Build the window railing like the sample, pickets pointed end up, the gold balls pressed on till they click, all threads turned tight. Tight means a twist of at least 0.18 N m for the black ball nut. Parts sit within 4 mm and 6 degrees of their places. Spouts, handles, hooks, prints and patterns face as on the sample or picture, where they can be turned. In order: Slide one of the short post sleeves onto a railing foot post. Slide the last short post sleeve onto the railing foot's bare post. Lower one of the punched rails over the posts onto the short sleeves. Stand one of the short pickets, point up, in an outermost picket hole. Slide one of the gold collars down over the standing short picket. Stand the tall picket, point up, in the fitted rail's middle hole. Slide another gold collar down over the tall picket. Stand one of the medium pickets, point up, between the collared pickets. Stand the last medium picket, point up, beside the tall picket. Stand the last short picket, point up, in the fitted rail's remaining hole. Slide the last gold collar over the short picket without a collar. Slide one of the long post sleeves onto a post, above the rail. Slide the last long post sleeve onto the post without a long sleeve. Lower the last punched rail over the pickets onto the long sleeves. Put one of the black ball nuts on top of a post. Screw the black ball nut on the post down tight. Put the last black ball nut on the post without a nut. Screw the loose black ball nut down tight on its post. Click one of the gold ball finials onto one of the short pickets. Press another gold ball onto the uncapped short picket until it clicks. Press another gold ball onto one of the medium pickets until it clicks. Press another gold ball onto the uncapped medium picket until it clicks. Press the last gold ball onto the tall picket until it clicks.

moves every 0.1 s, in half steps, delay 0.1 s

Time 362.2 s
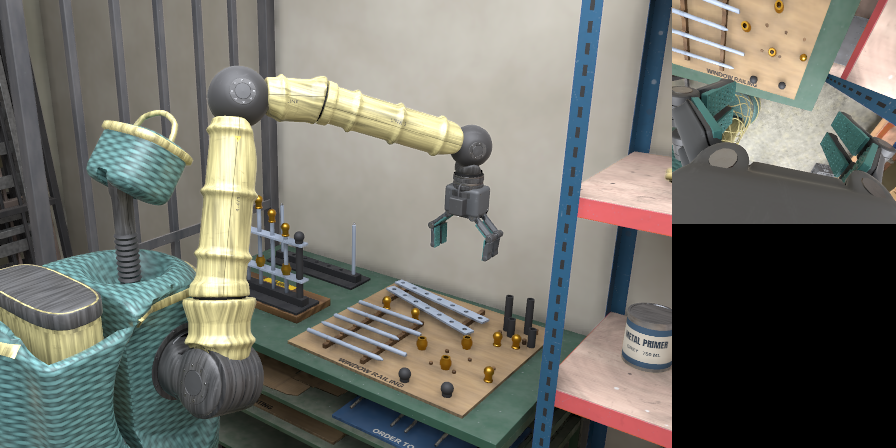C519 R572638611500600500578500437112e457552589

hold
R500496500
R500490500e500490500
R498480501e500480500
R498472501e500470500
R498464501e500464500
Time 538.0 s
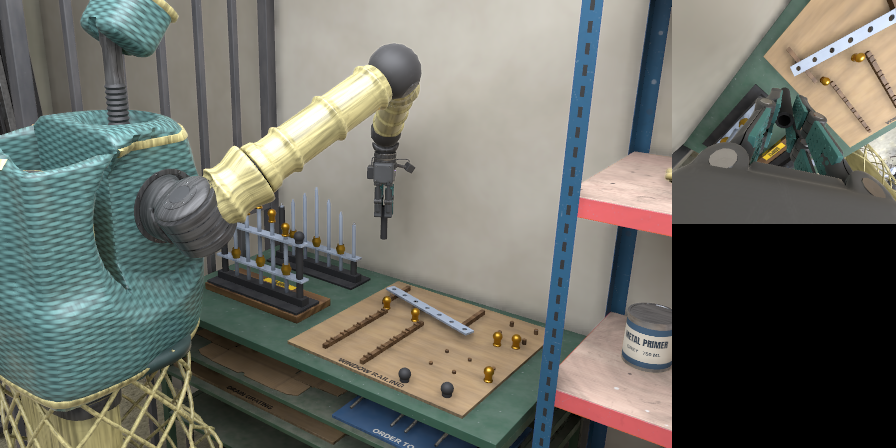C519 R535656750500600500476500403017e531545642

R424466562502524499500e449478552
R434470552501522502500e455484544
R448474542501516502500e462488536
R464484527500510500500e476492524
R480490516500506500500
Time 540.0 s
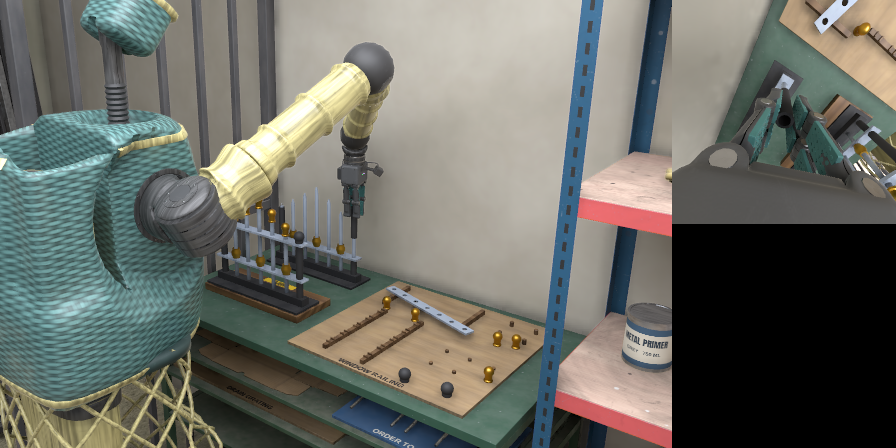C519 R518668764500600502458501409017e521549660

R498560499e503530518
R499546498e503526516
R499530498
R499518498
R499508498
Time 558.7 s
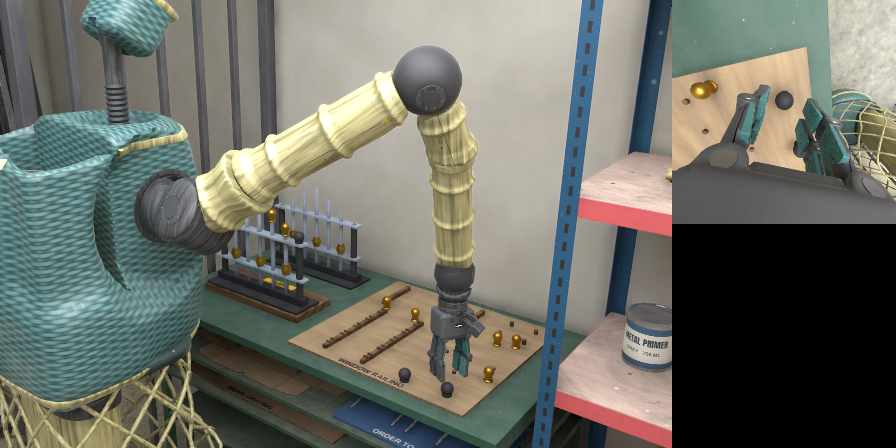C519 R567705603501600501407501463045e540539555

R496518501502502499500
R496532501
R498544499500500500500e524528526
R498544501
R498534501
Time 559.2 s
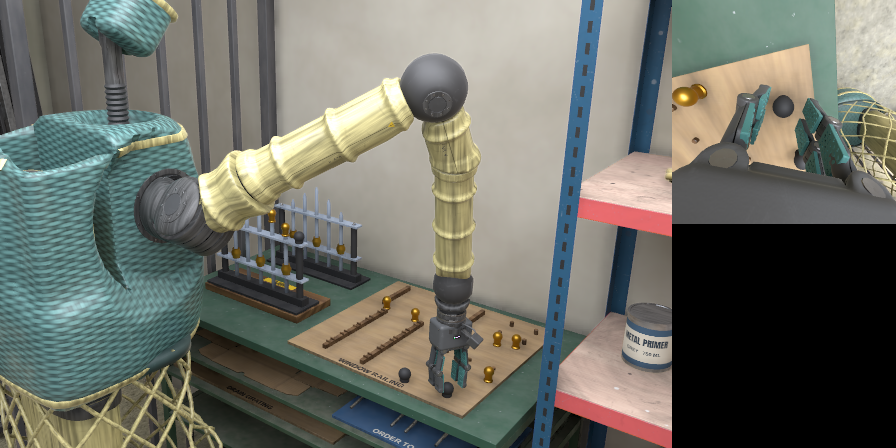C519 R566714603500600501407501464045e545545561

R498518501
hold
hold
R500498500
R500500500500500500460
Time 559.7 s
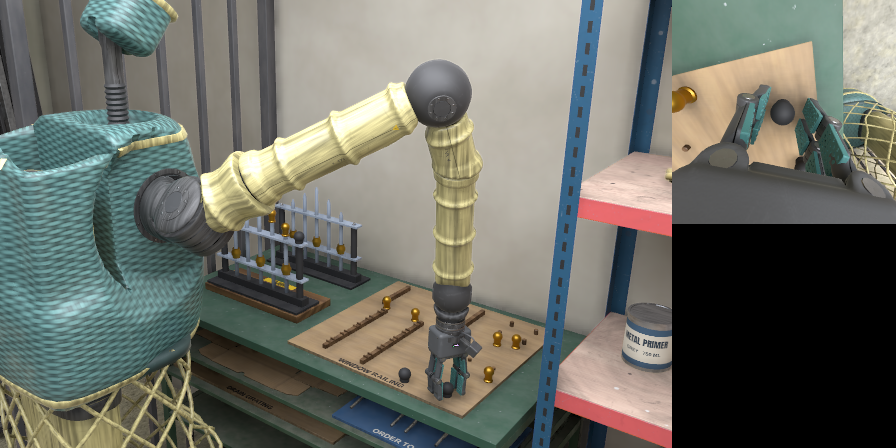C519 R566716603501600501407501464045e546546564

R500500500500500500460
R498498501500500500460
hold
hold
hold
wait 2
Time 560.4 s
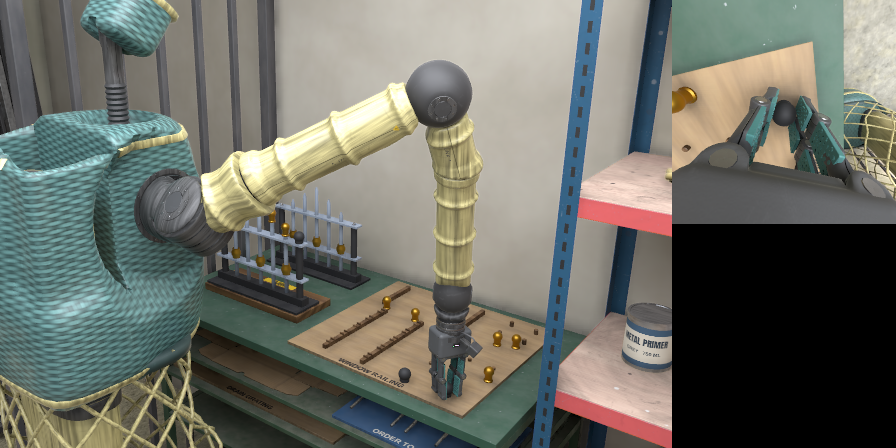C519 R566716603501600501407501464026e546546564

R500486500
R500474500e487486477
R496468501e484482473
R493468506e484482482
R488470522
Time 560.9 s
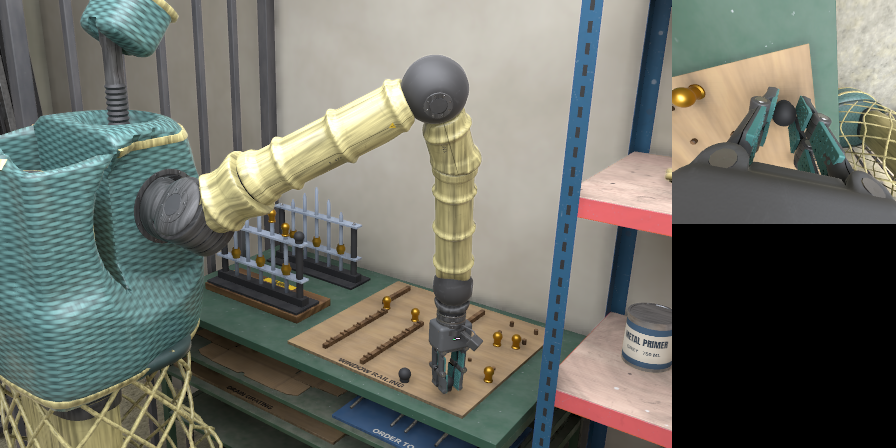C519 R566710603501600501407501464026e543542559

R476472540
R464466562500498500500e489468549
R455460575e486466554
R451456583500496500500e482464559
R448456586e481468556
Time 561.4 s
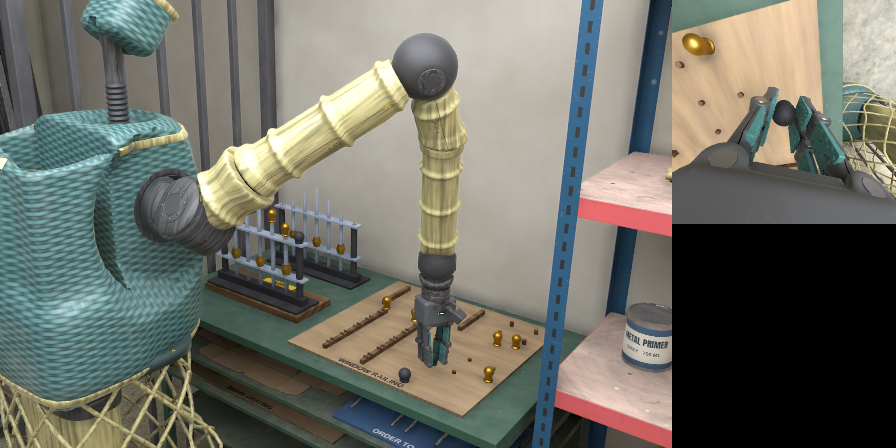C519 R558702618501600501407501463026e540535570

R448458588500494500500e480470554
R450460585501492502500e481474549
R450462587501490502500e480478547
R448462588502490499500e482480545
R448462588502486499500
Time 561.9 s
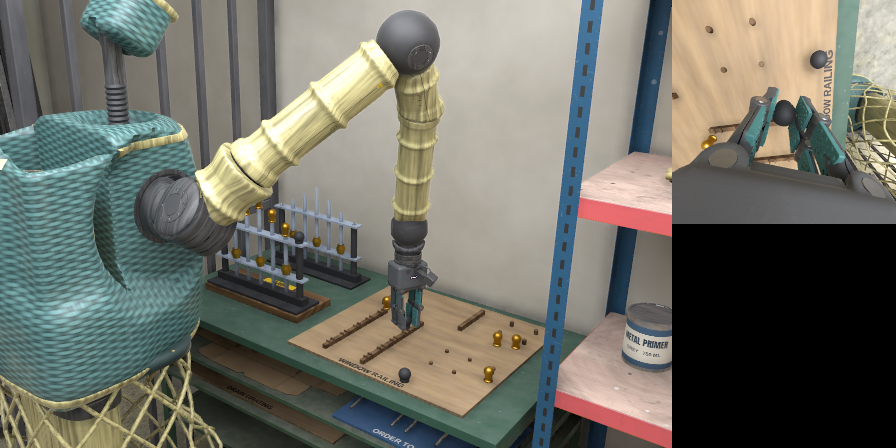C519 R544691642501600501410501456026e535527586

R451464589501484502500
R451464589501480502500e490494536
R451464589502476501500e490496532
R453464589502472499500e493498533
R453464589500470500500e495502533
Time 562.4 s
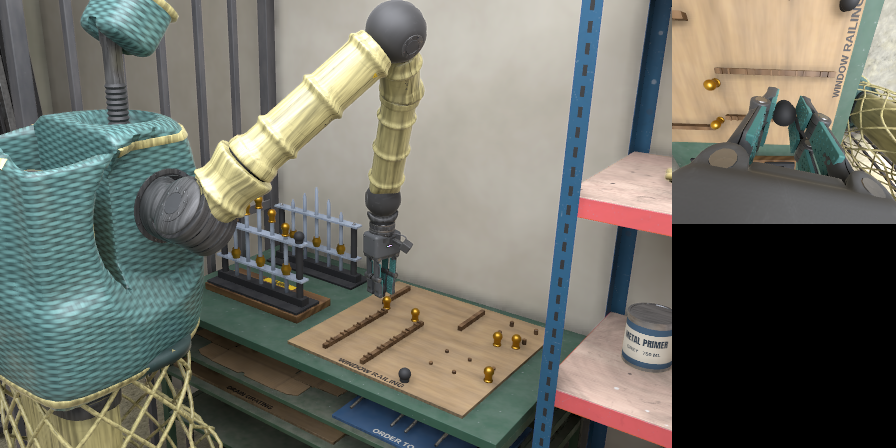C519 R531681666501600501420501441026e530523599

R451462589501468502500e495504533
R453460589502466501500e496504530
R452458587502464499500e495504533
R452458587500464500500e496506537
R452458587501466502500e495508539
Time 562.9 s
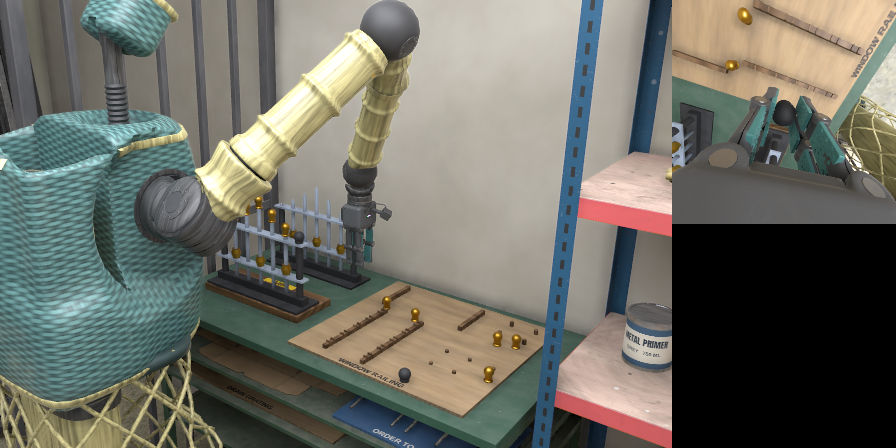C519 R516669693501600501445501416026e528523612

R453458589501468502500e493508542
R452460587502468499500e490510545
R452460587502468499500e489510547
R450462587501470502500e488512551
R451464589501470502500e487514556
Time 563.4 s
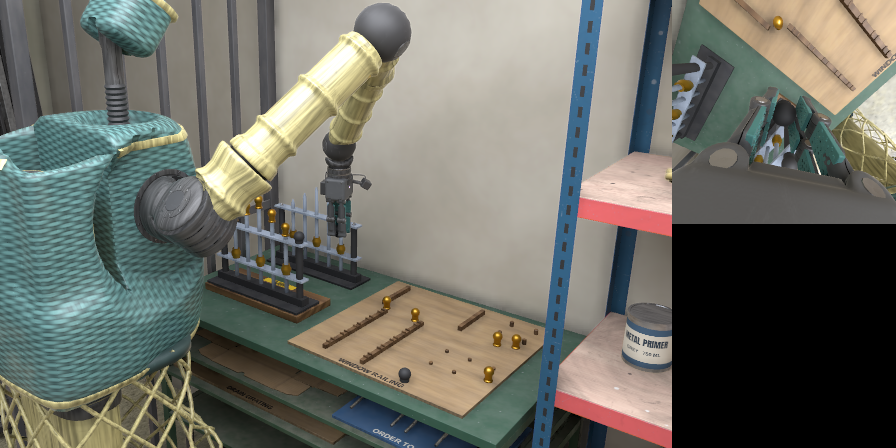C519 R505659715500600501470501405026e525525622

R451468591502470499500e486516558
R451470589502470499500e482516561
R451470591500470500500e479520564
R451472591500472500500e477522565
R452478593502472501500e476526567
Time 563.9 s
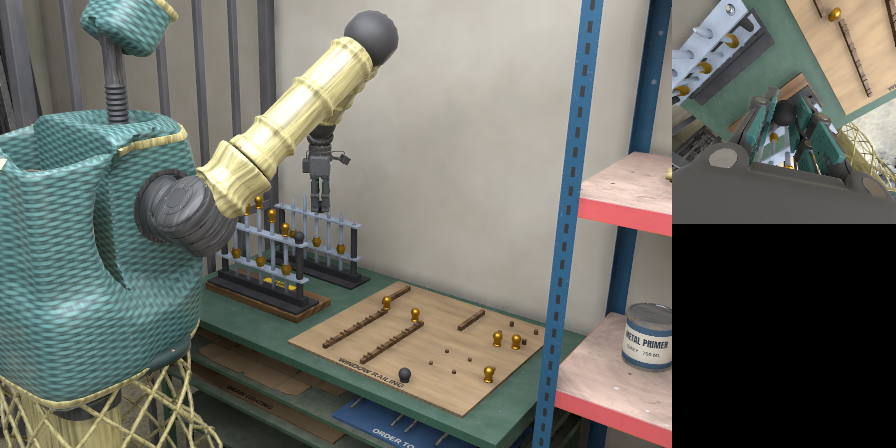C519 R491649742500600500501500400026e520531643

R453482595502470501500e474528568
R453486595502470499500e471536573
R453490595502470499500e469538573
R453496595502468499500e465542575
R453502595502468499500e462548576
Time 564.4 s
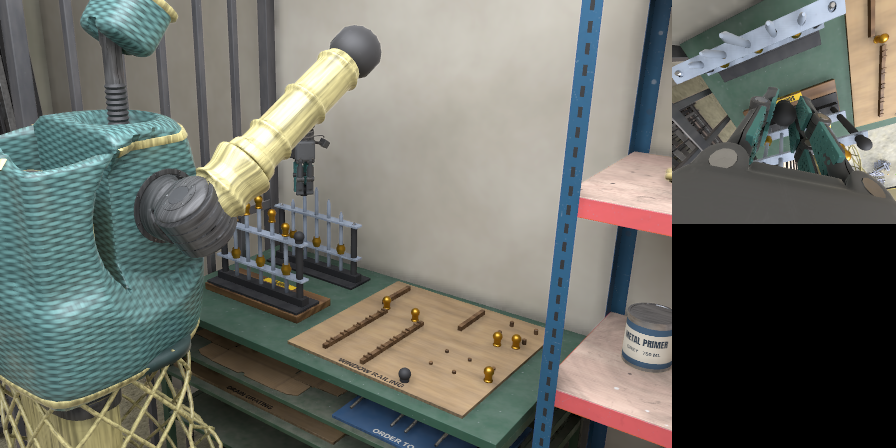C519 R479646766499600501527501404026e513538659

R455510596502468499500e460554576
R457516596502468499500e456558577
R459524595502466499500e453564576
R462534592502466499500e450570573
R467542587502466499500e451576568
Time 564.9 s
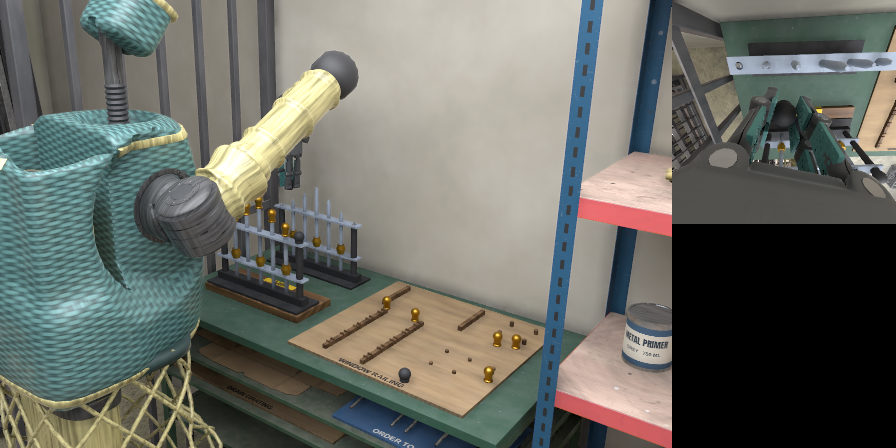C519 R467651795499600500558501419026e499558684

R471548579502468499500e449576563
R478546567504474499500e456566550
R485540550503478497500
R492528529502484499500
R496518516502492499500
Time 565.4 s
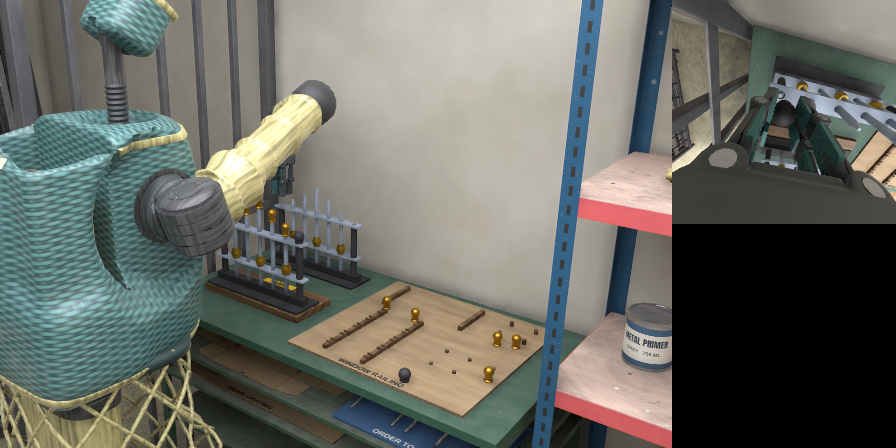C519 R461662811499600500575501434026e488575697

R500508506
hold
R500498500
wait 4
R501500498
hold
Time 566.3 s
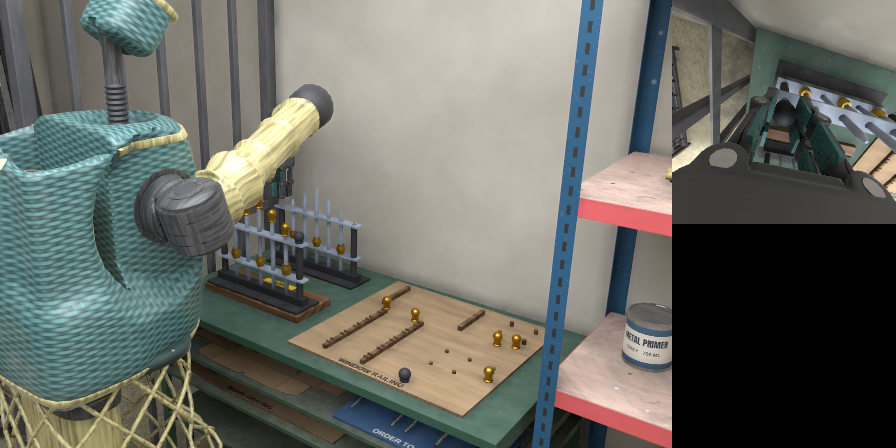C519 R461664812499600501576501435026e487576698

hold
R500498500
hold
R498502501
R498508501500498500500
R500514500
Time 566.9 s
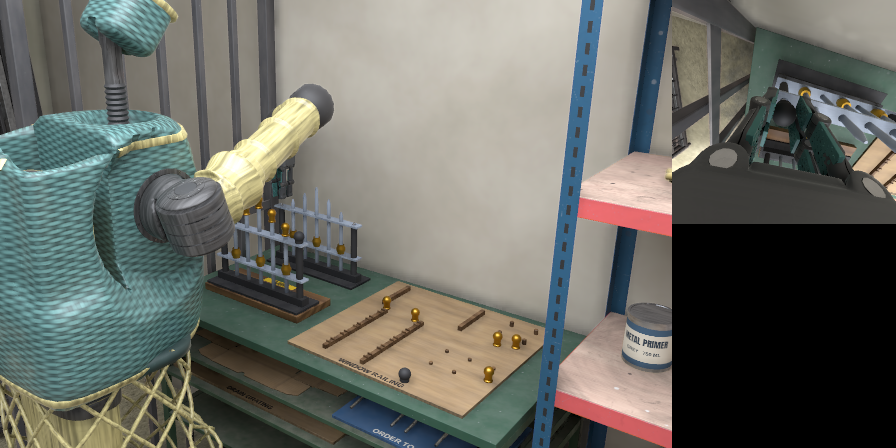C519 R461664812499600501576501435026e487577698

R500516500
R500516500
R499512498
R499508498
hold
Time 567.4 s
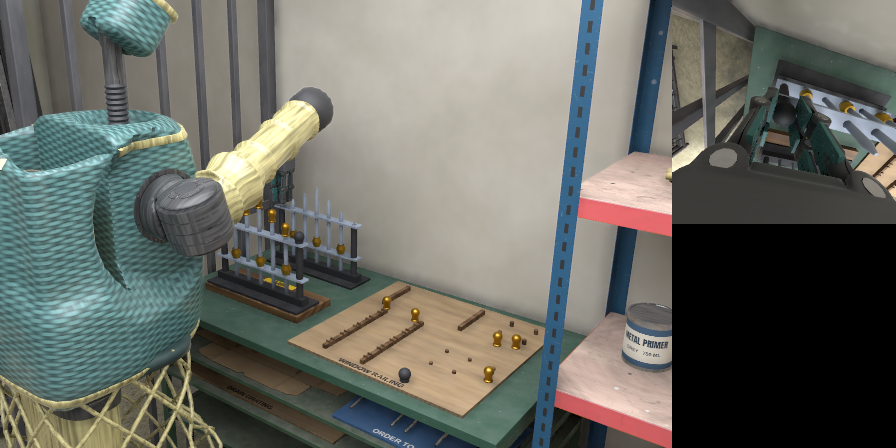C519 R461668812499600501577501436026e487578698

hold
R500500500500502500500
R500500500500512500500
R500500500500548500500e496496501
R499500498500584500500
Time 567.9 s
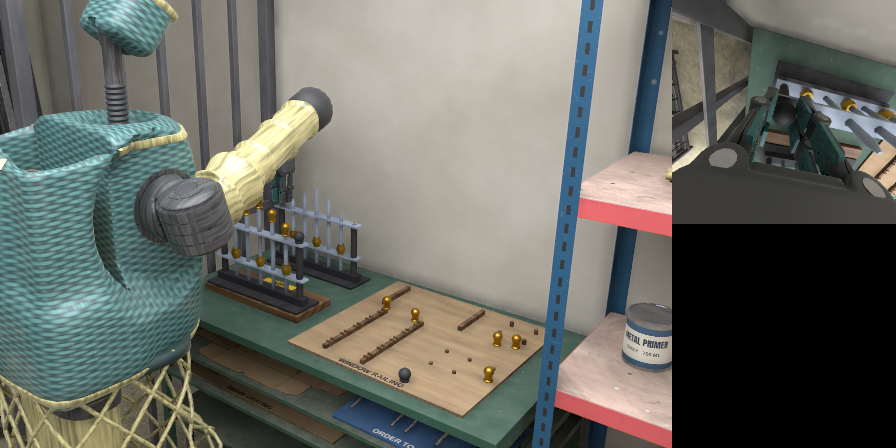C519 R461668812500600501571501429026e487578698

R499500498500600500500e484482503
R499500498500604500500
R499500498500606500500
R499502498498604501510e478482502
R499502498500570500509
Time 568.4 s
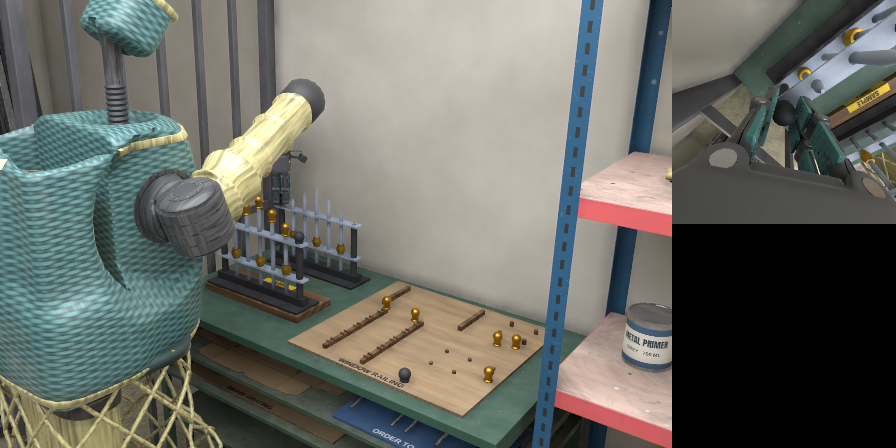C519 R461668812500600501483501401026e482573699

R499502498500522500500
R500498500500466500500
R500498500500420500500e518518499
R500500500500400500500
R502500499500398500500e522522498
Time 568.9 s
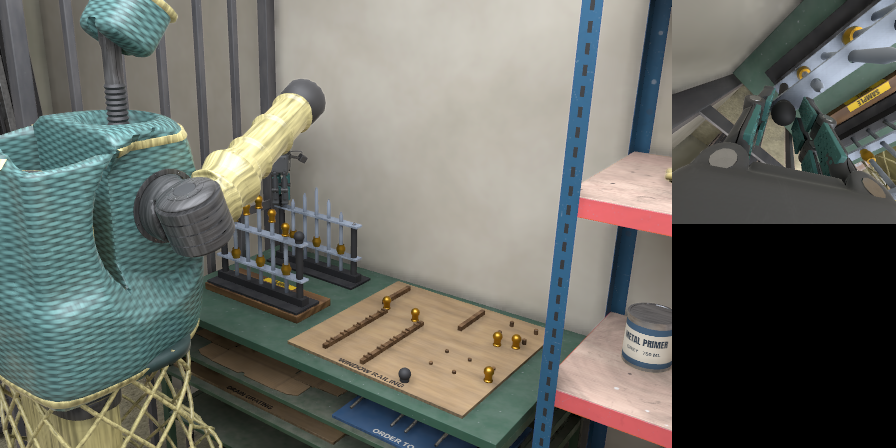C519 R461669812499600501501501400035e482573699

R500498500500398500500
R498500501500396500500e520524496
R498500501500396500500
R500500500500398500500e516520497
R500500500500398500500
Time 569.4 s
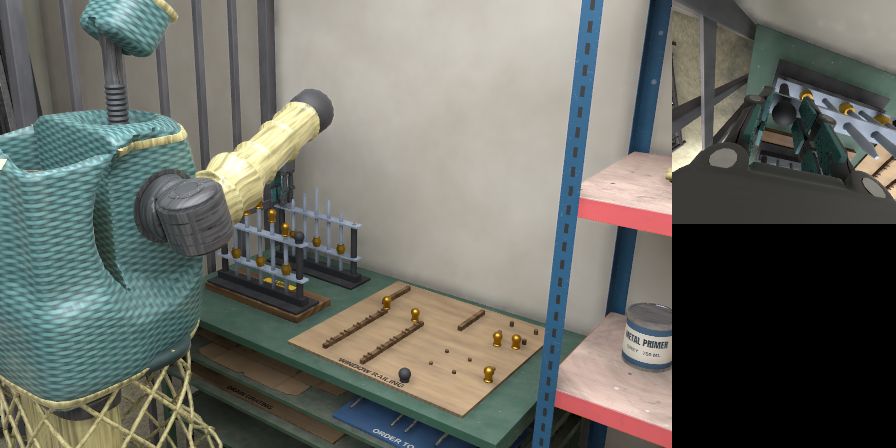C519 R461669812499600501589501454035e488580698

R500500500500396500500e514522498
R498500501502396499500
R498502501502396499500e514520498
R500500500500396500500
R499500498500398500500e512522499
